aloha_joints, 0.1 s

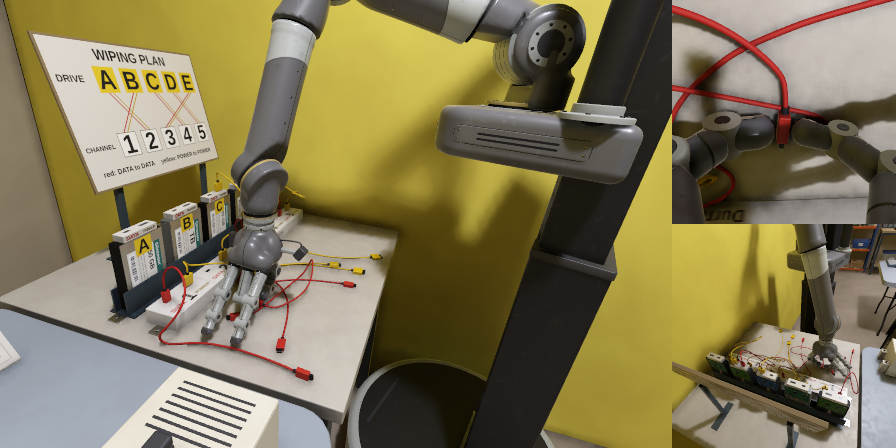R joints -28 68 19 102 -62 19 -22, 403 359 8, -2 6 -100, -31 95 6, 13, tips 0 -20 158, 30 124 157, 0 16 161, -30 124 158. Torso joints 863. Base. Camera -54 755 454, 52 -76 -39, -80 -59 8
[-0.493, 1.193, 0.324, 1.785, -1.077, 0.338, -0.392, 0.08, 0.000, -0.020, 0.158, 0.030, 0.124, 0.157, 0.000, 0.016, 0.161, -0.030, 0.124, 0.158, 0.863, 0.000, 0.000, 0.000]

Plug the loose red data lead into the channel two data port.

[-0.493, 1.193, 0.324, 1.784, -1.077, 0.338, -0.392, 0.03, 0.000, -0.017, 0.158, 0.030, 0.125, 0.157, 0.000, 0.010, 0.161, -0.030, 0.125, 0.157, 0.863, 0.000, 0.000, 0.000]
